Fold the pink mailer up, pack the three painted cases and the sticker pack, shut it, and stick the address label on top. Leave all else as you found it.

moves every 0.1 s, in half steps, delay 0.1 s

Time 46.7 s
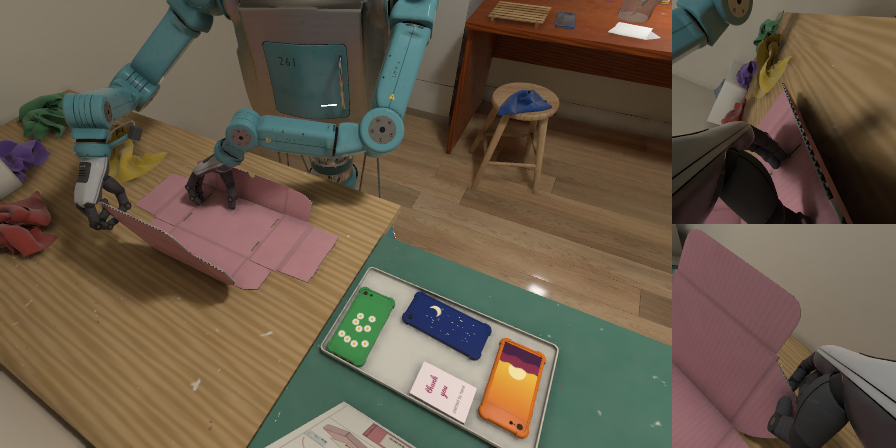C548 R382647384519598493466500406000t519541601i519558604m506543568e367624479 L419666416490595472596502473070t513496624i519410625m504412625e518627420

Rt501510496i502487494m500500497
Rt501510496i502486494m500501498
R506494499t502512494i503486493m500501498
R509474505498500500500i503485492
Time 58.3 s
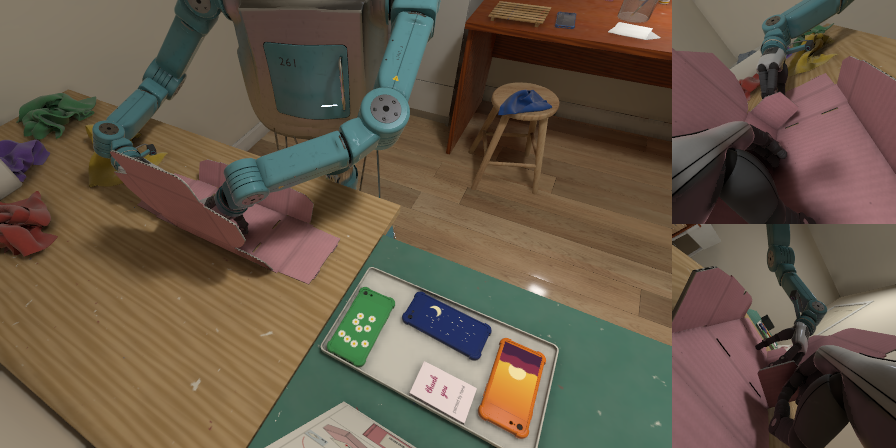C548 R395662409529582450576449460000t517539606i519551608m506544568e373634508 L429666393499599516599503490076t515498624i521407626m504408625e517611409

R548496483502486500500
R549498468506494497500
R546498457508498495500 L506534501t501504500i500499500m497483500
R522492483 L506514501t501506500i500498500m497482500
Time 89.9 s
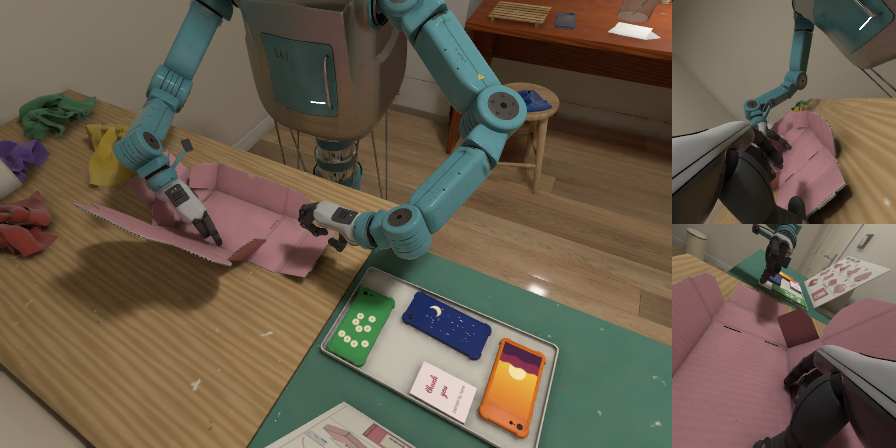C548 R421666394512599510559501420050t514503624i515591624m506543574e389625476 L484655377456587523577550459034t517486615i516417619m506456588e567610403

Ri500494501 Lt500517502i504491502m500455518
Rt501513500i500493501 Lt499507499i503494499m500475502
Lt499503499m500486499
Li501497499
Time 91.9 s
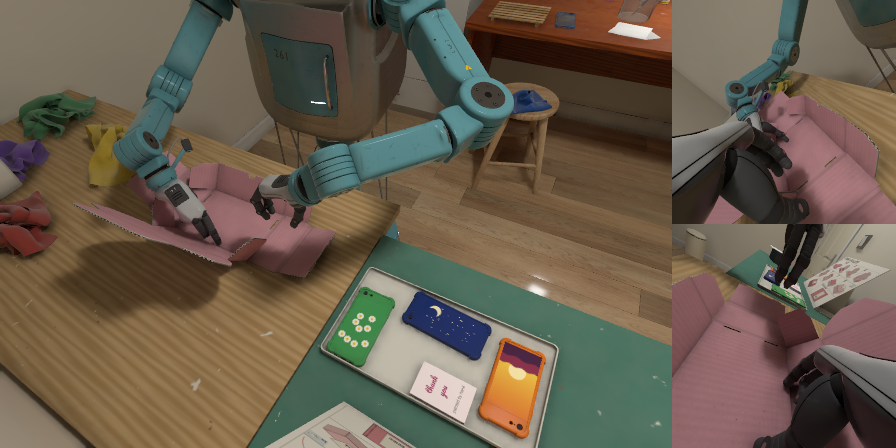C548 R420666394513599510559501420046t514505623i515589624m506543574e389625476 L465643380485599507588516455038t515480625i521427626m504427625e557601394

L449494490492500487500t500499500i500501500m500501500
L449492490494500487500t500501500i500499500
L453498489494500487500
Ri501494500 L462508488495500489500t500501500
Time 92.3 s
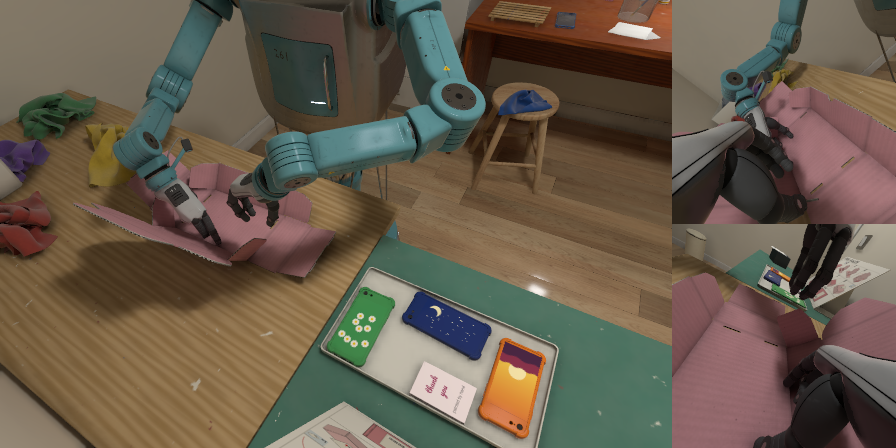C548 R420666394513599510559500420046t514505623i515589624m506543574e389625476 L455641379495600503589505454033t515477624i521430625m504428625e544599391

L476520485495500492500
L492534481
Ri500494500 L500548484
L499556490
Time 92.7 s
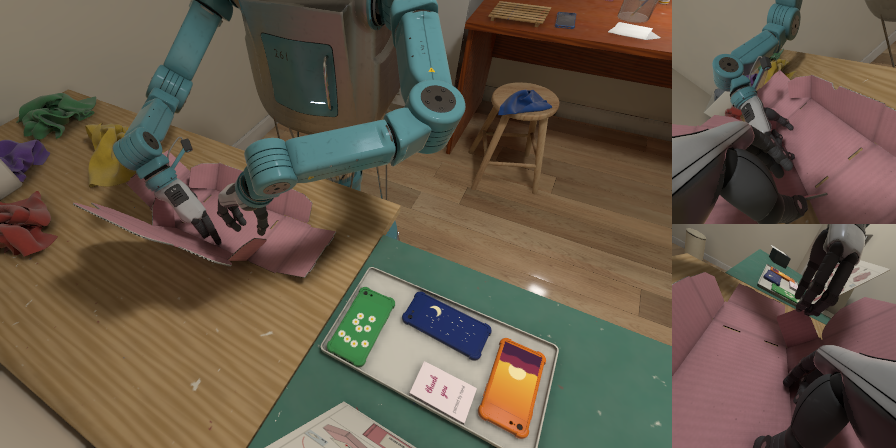C548 R420666393512599510559501419045t515506623i515589624m506543574e389625476 L452646376500600500589500455034t515478624i521429625m504428625e536599390

L496560496
L494560499e493520507
L496552498e494514505
L498528498
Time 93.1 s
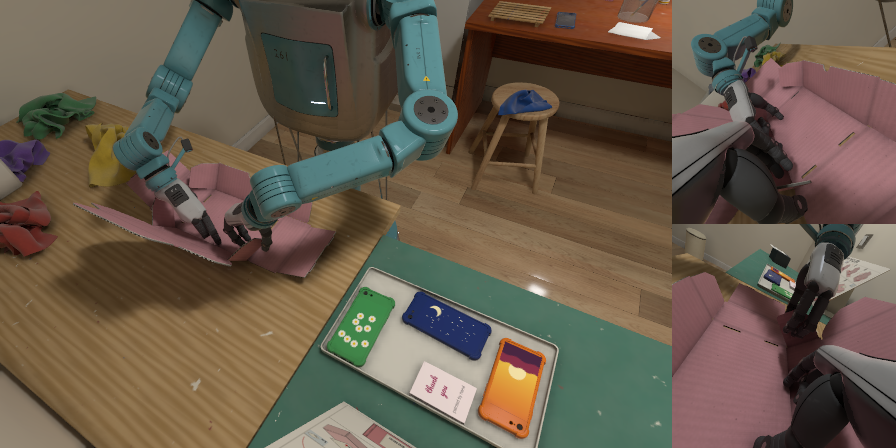C548 R420666394512599510559501419045t515506623i515589624m506543574e389625476 L451658375500600500589500454034t515477624i521429625m504428625e534604392

hold
Ri500495501
Lt500496500i500505500m500505500
hold
Lt500496500i500505500m500505500
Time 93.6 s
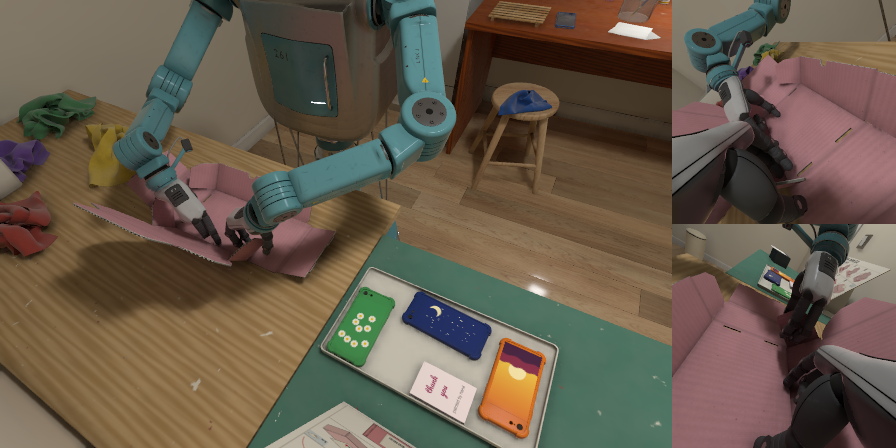C548 R420666394513599510559501419045t515506623i515589624m506543574e389625476 L451660376500600500589500455032t515477624i521430625m504429625e534605392

Lt500496500i500505500m500505500
Li500505500m500505500
Ri500495500 Lt500497500i500506500m500505500
Lt500496500i500506500m500505500
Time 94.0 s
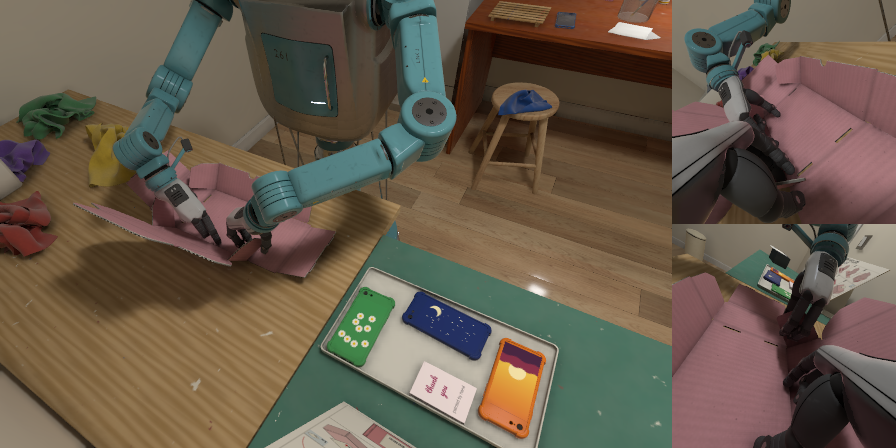C548 R420666394513599510559500419045t515506623i515589624m506543574e389625476 L451660376500600500589500455020t516472624i521437626m504436625e534605392

Li500506500m500505500
Lt499496500i500506500m500506500
Lt499499500i500506499m500501499
Lt500501500i500506500
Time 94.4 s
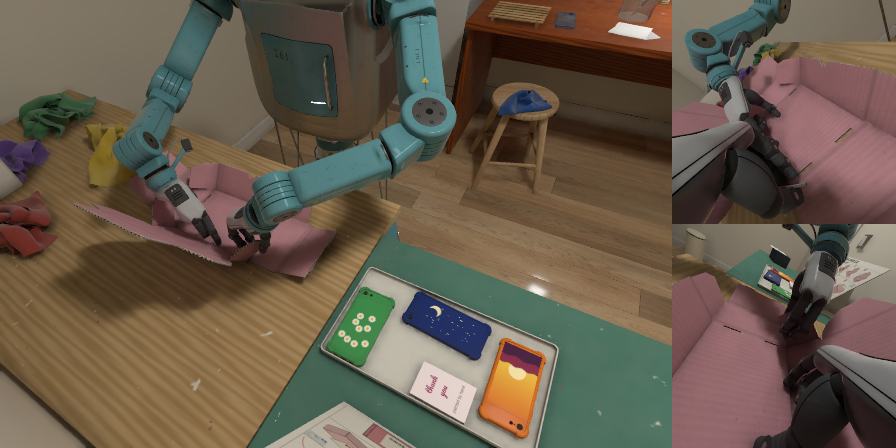C548 R420666394513599510559501419045t515506623i515589624m506543574e389625476 L451660376500600500589500455011t515469624i521444626m504441626e534605392

Lt501494498i500504498m500504498
Lt501487496i499507497m500507498
Lt502481494i499509495m500509497
Ri499495500 Li499508496m500509496
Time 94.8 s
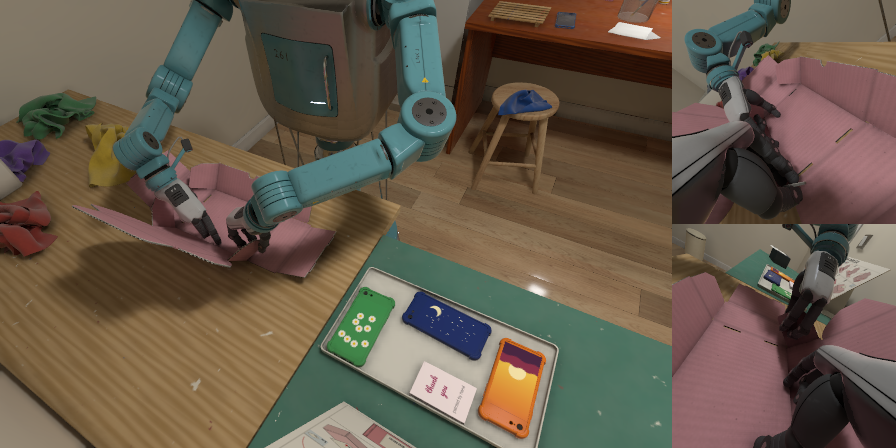C548 R420666394513599510559501419045t515506623i515589624m506543574e389625476 L451660376500600500589500454005t515465623i521450624m504440626e534605392

Li499509495m501511495
Rt501510500 L501506494
Rt501510500i500495500 Lt502487495i500509496
hold
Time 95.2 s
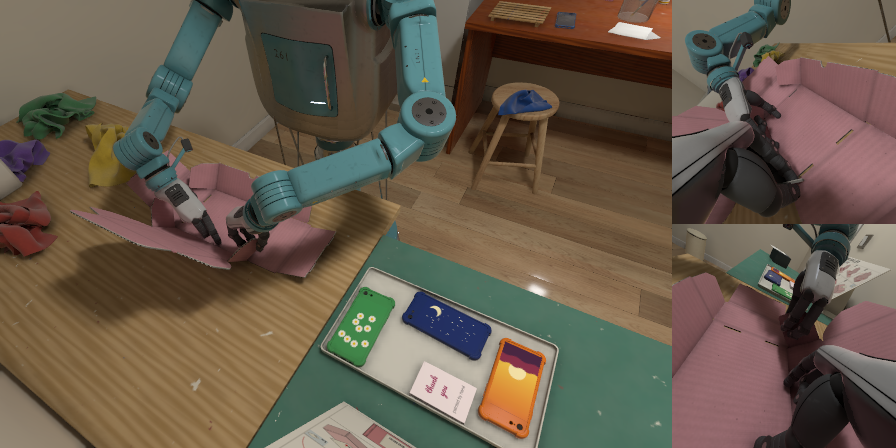C548 R420666394512599510559501420045t514506623i515589624m506543574e389625476 L450660376499600500589501454002t515463623i520450624m505441626e534605392

L498506498
L491504507500504498500
L484506518500506498500
Ri500496501 L480508520
L484510516t501486495i499510496m500505498
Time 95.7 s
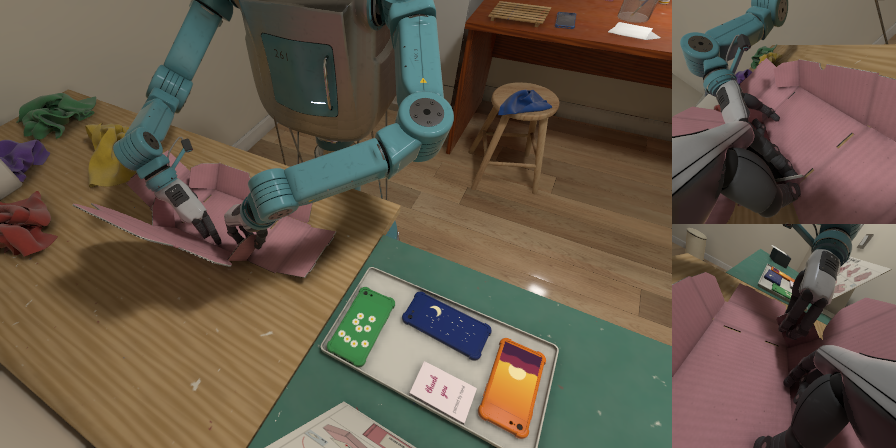C548 R420666394512599510559501420046t514506623i515589624m506543574e389625476 L449660378500600499588500452000t516462623i521450624m505446624e533605392

L491508507
hold
L498506498i498512495m500502500
hold
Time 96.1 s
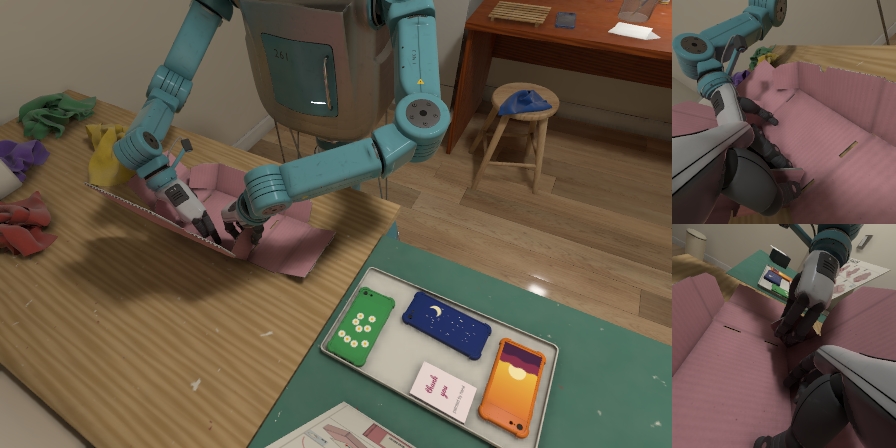C548 R420666394513599510559501420045t514506623i515589624m506543574e389625476 L447661381500600499588500452000t517462623i522449625m505448623e532605392

R501522506t501508502i500499502
R501480506t502508503
R502440514498498498500t502504503i501502502
R502414534489492505500t500494501i501504500 Lt499487496i500513494
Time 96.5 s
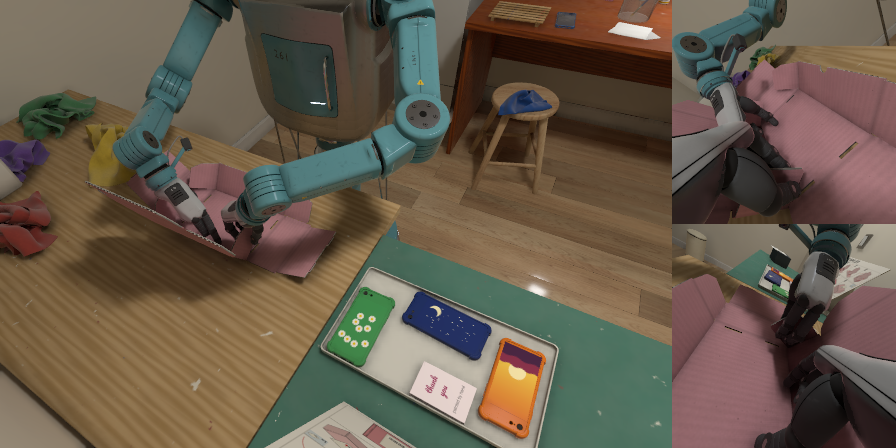C548 R420665394513599511559501420041t515511625i515589626m506543574e388625477 L447661380500600499588500452000t516462623i519449625m505448624e532606392

R501420560481488512500t499489499i500505499
R499430579477484515500t499490498
R500436587476482517500t500493499
R496440589476482517500
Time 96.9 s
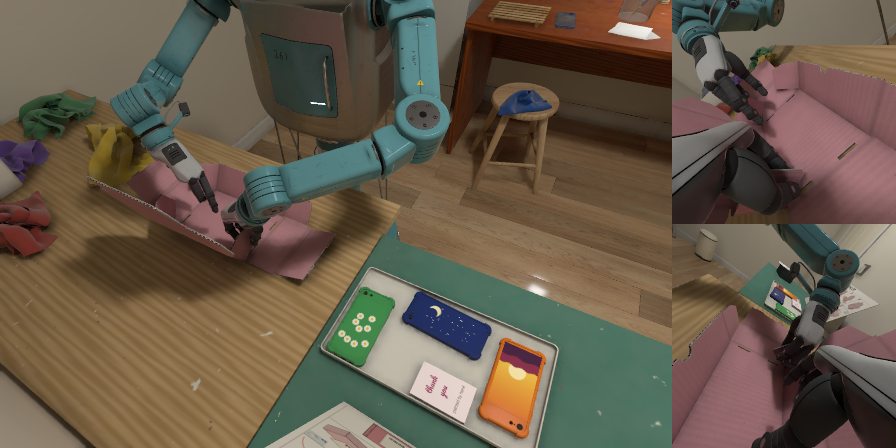C548 R420648405505600499566496425051t515503625i515593625m506543574e380624486 L447661380500600500588500452000t515462623i518449625m505448624e532605392

R479452581481492512500
R443474565492510499500
R411492550499526488500
R398498543500532486500
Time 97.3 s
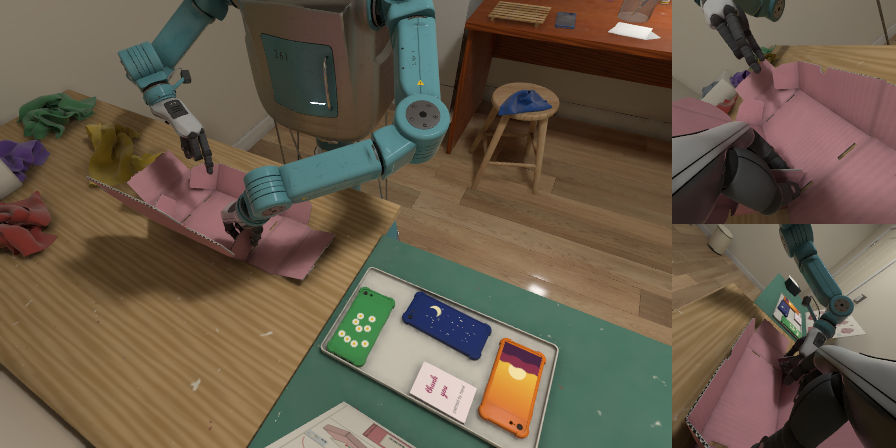C548 R415638421497599485569491428054t515499625i515594625m506543574e370623502 L447661380500600500588500452000t515462623i518449625m505448624e532605392

R398498541500534486500
R400498543500534486500
R408500540501534488500
R427506532501536492500
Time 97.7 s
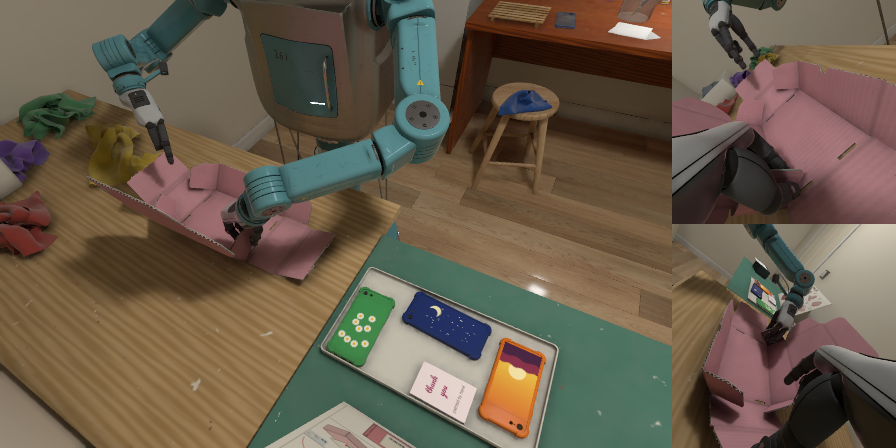C548 R393637431505599484547484413055t515499625i515594625m506543574e364618524 L447661380500600500588500452000t515462623i518449625m505448624e532605392

R447510526500536496500
R458512523500536500500 Lt499487495
R462512522500538502500
R462512520500538502500
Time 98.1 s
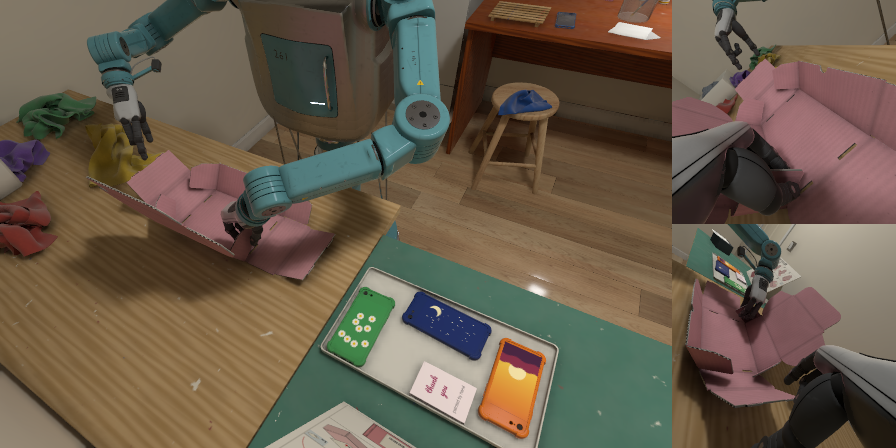C548 R381638437504598483522482404055t515499625i515594625m506543574e363613537 L447661380500600500588500452000t515462623i518449625m505448624e532605392

R470520517502536500500
R487538511506536499500
R505556506508536499500
R517568504508536499500
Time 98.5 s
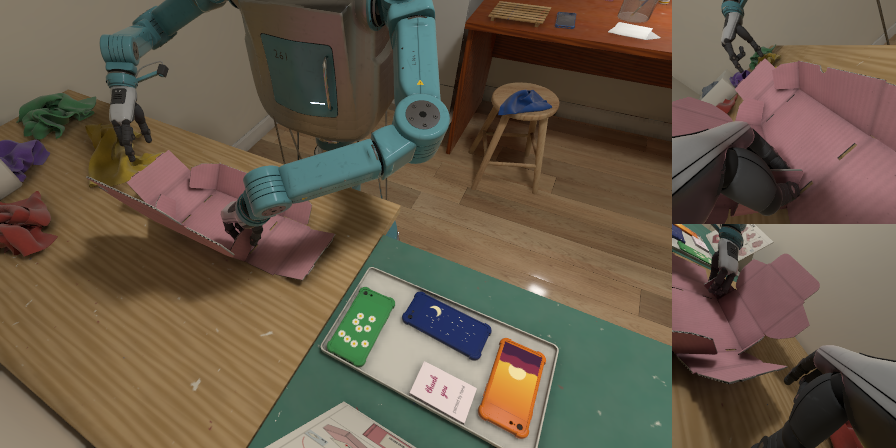C548 R375643441500599484495484401055t515499625i515594625m506543574e365613543 L447661380500600500588500452000t515462623i518449625m505448624e532605392

R530566501504532500500 Lt499487495i502514493m500501499
R543552491500524496500
R550540480497514490500 Li499512494
R556532476495506489500 Lt499487495i495501499
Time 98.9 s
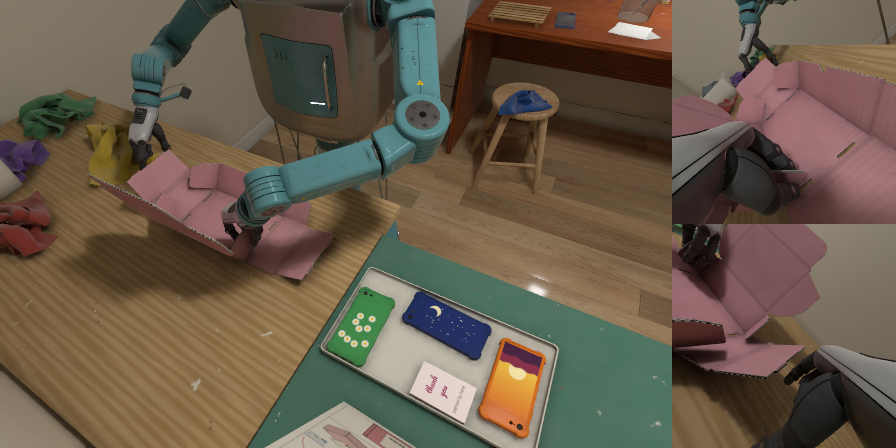C548 R381656441499599487472487405055t515499625i515594625m506543574e373626541 L447661380500600499588500452000t515463623i526452624m505447624e532605392

R555528474494504487500 Lt501486495i496501500m500503499
R555528472494504487500 Lt503486495i499507497
R552518476495506491500 Lt503486495i499511495m500506498
R543494485500510500500 Lt503486495
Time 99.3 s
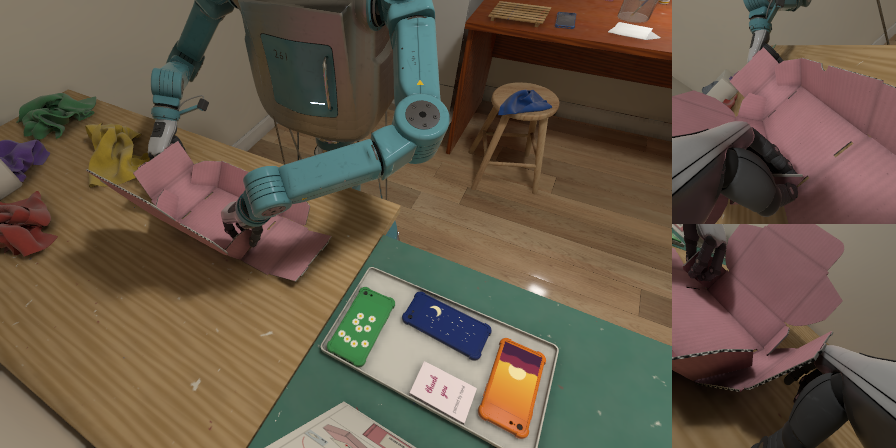C548 R393662435508598483466487407055t515499625i515594625m506543574e382636536 L447661380500600500588500452000t512461623i521450624m505445625e532605392

R536476494503516508500 L500502500
R532474496505518511500
R532480498508518513500 L500504502t504485495i498509497
R534484500508518515500 L501512508
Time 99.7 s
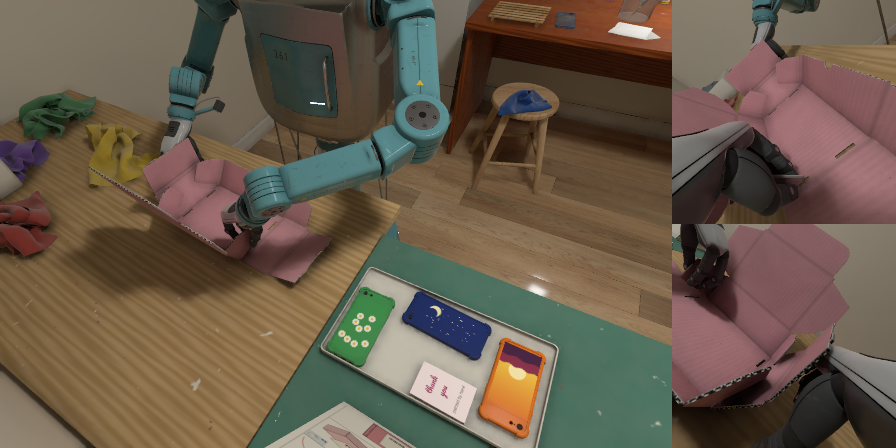C548 R401659433503599484457486411054t515499625i515594625m506543574e389643528 L447661380500600500588500452000t513462623i522451624m504446625e532605392

R530486499506516513500 L503518512
R518494498 L505524509t505484494i499510495m500504498
R506500499i501501500 L503524508
L502524504
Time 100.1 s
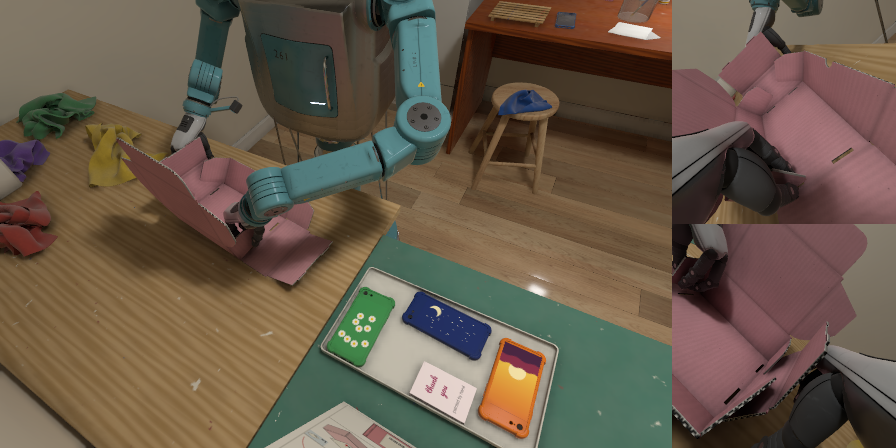C548 R406657433493599487449486415054t515499625i515594625m506543574e395646520 L447664382500600500588500452000t513462623i520451625m504447624e533607393

L502524500
L502524498
L502524498
Ri500500501 Lt504484494m500505498
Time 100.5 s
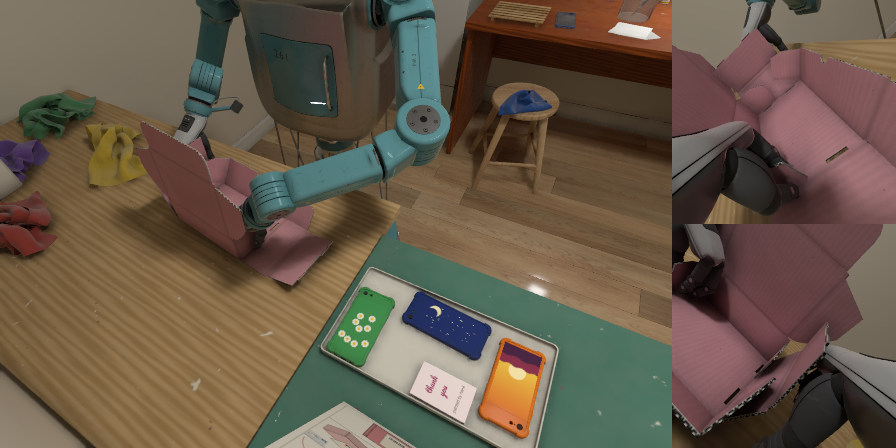C548 R406657434493599488449486415055t515499625i515595625m506543574e395646520 L447666383499600500588500452000t513462623i520451624m504447624e533608393

L502524498
hold
Ri501498500
hold
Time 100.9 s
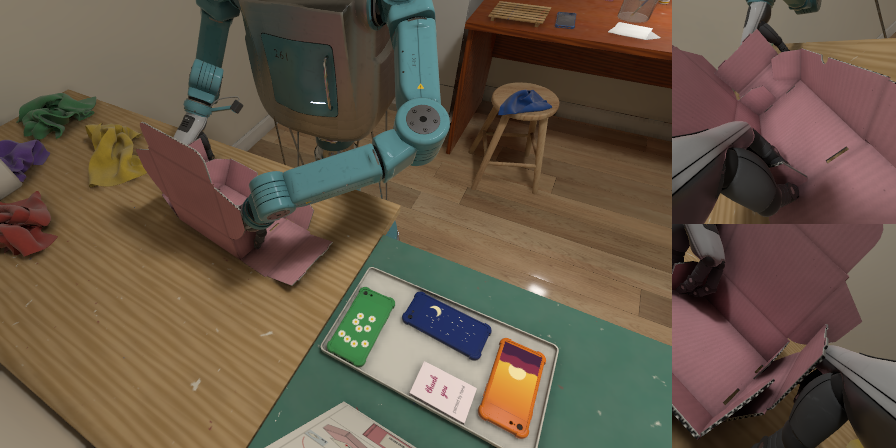C548 R406657434493599488449486415055t515499625i515594626m506543574e395646520 L447666383500600499588500452000t513462623i520451624m504447624e533608393

hold
R497500494
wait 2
Ri500501499
hold
R500502498
R517504510498510502500i500502500 L504528500
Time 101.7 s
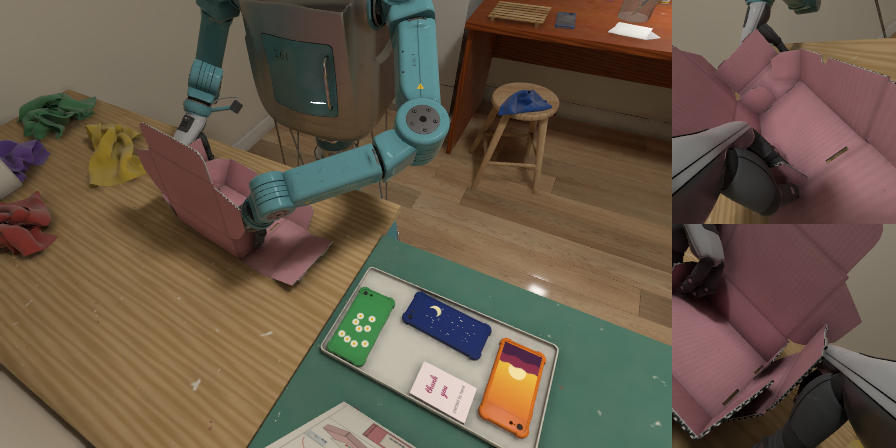C548 R406657433493599488449486415054t515499625i515593625m506543574e395646519 L447666383500600499588500452000t513462623i520451624m504448624e533608393

R537504524496522504500 L506532499
R545502523494530505500
R542502515496532504500
R535502504498534504500
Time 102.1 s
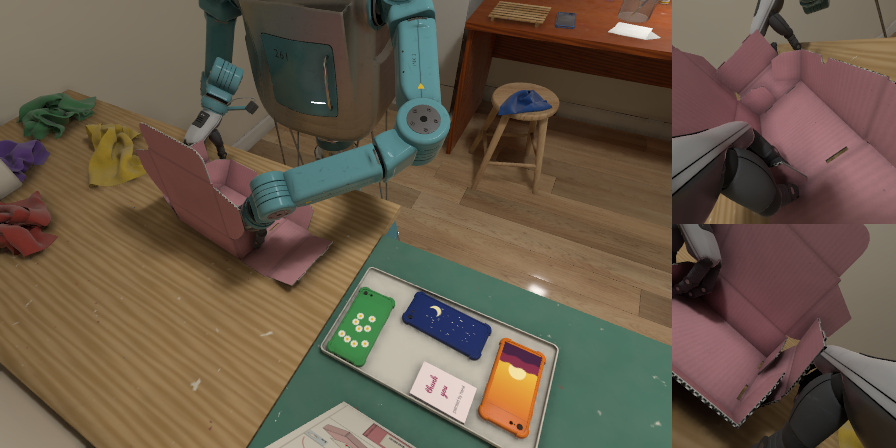C548 R413657438488598486436482425055t515499625i515595625m506543574e403650520 L447666383499600499588500452000t513462623i520451624m504447624e533608393

R528500495498534502500i500499500
R521498486498534502500
R516496480500534502500
R503494470500522502500e552500462
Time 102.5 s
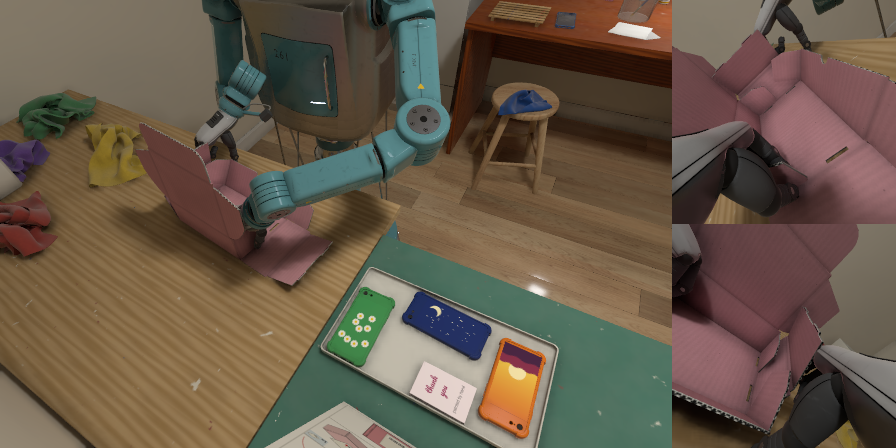C548 R419656437483598488420479444055t515499625i515595625m506543574e415652513 L447666383499600499588500452000t513462623i520451624m504447624e533608393

R488494461e533498470
R481494458e507494471
R479492454500496502500
R489486469495496511500t501501499
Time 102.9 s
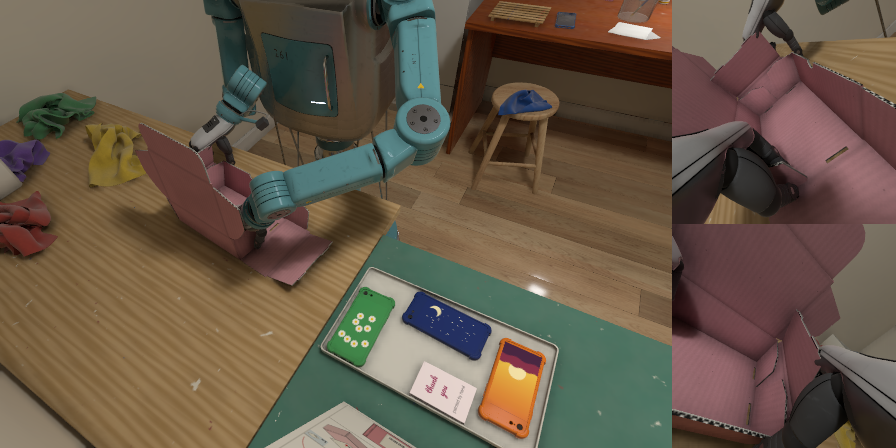C548 R416654430482598489416479449055t514498625i515594625m506543574e422652505 L447666383499600499588500452000t513462623i520451624m504447624e533608393

R503480488486496522500
R510480497483490524500
R512484499484482520500t503503500
R509490495488476515500
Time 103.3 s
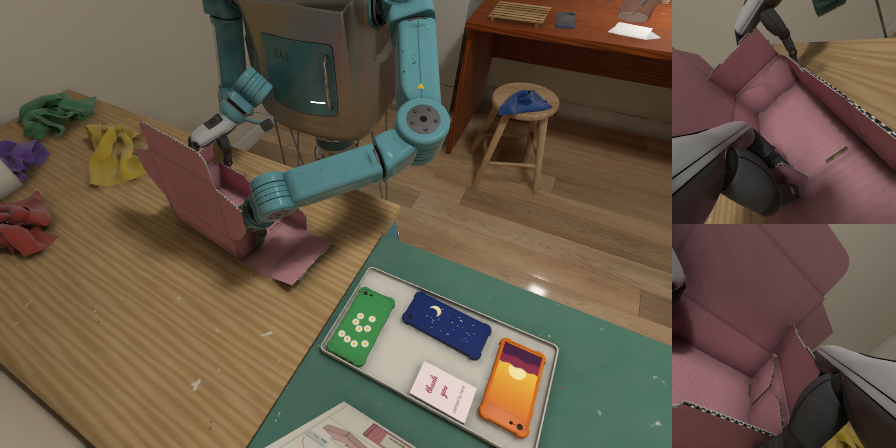C548 R417650427470593478424463447056t514498624i515594625m506544575e420651505 L447666383499600499588501452000t513463623i520451624m504448624e533608393

R507494493493470511500t502503501m501500500
R507498489498466504500
R507502487502466498500e454492519
R507506487507466493500t501503501i501499501e455490511
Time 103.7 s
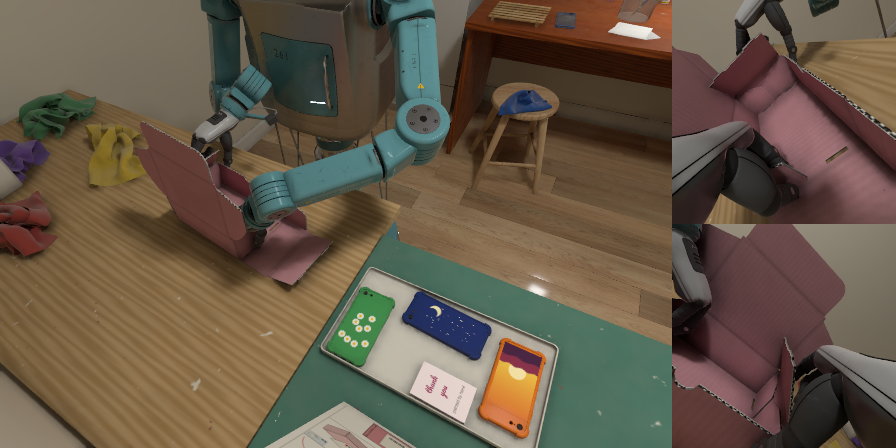C548 R418649426470590468440456433056t515498624i514595625m507544575e412651511 L447666383499600499588500452000t513463623i520451624m504448624e533608393

R506510485511468491500i502499501m499500500e462490502
R506512485517470488500t501504501i503498501
R504514485521472488500i503497501
R502518486525476487500t500504500i502496501
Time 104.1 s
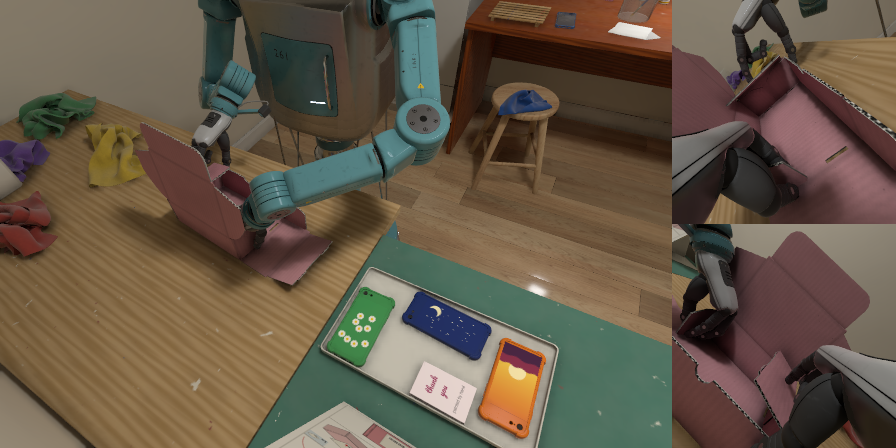C548 R420650424483594470454466418056t516499625i514596625m506543575e404649512 L447666383499600499588500452000t513462623i520451624m504448624e533608393

R502522486529480487500t500507500i501492501m500500498
R498524486532488484500t500512501i501488502m500500497
R495526489532498484500t500510501i501490501m500500497
R495520492523504489500t500507500i501494500m500500497
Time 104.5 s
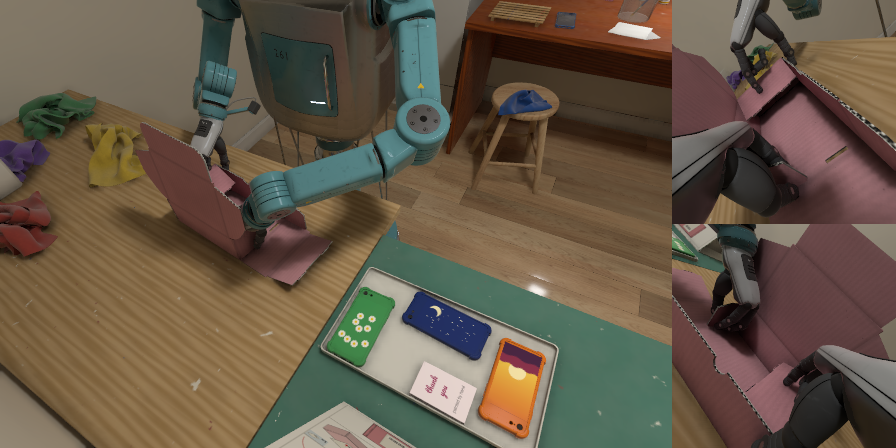C548 R421654422495599488462487409048t515504625i515590626m506544572e402647506 L447666383499600499588500452000t513462623i520451624m504448624e533608393

R497512494512502497500t500502500i500499500m500500497
R498508496t500501500i500501500m500500497
Rt500499500i499503500m500500497
R496506498502502500500i499503499m500500499
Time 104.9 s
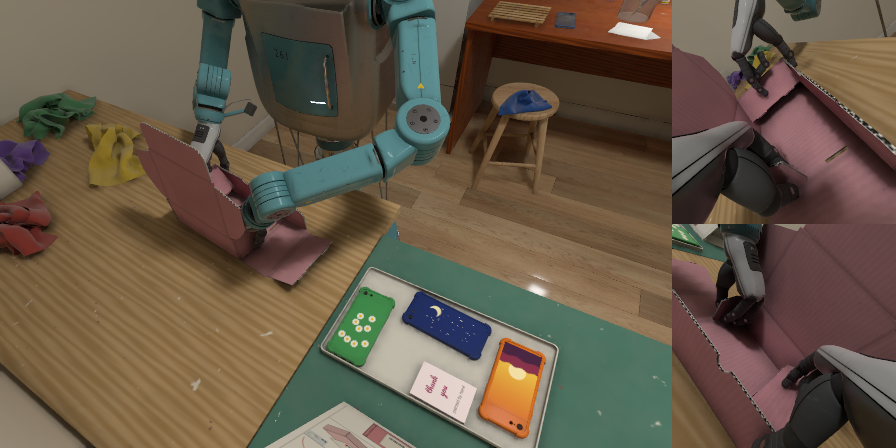C548 R421655422498600495461495408047t515504625i516588626m506544569e403647502 L447666383499600499588500452000t513462623i520451624m504448624e533608393

R492506501506510497500t500501500i500502499m500500501 L506534501
R486506502508520495500t500501500m500500502
R482502504508526495500t500498500i499502500m500500503 L508536501
R481500506506530497500t499501500i498499500
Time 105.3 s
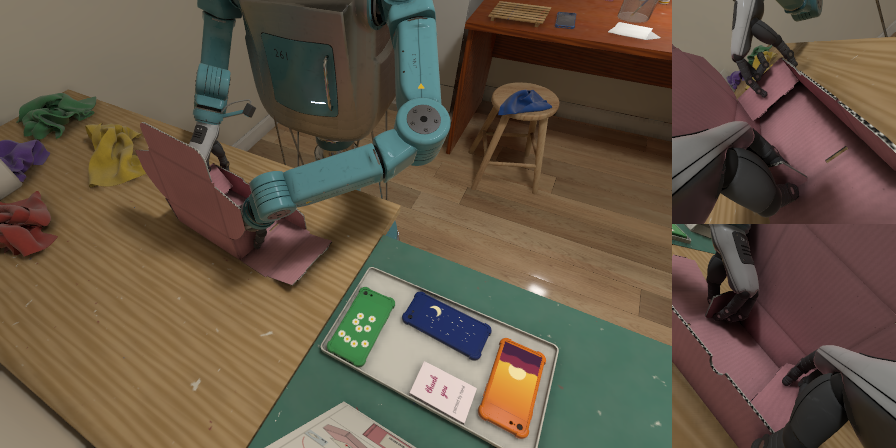C548 R420655423500600498453498412049t516503625i517591626m506544569e404647501 L447666383499600499588500452000t513462623i520451624m504448624e533608393

R481498508502530498500t499499500i498501500m500500502
R483496510498528496500t500498500i498501500
R487502508498520498500t500502500i498498500m500500501
R490514503502510502500t500498500i498502500m500500503
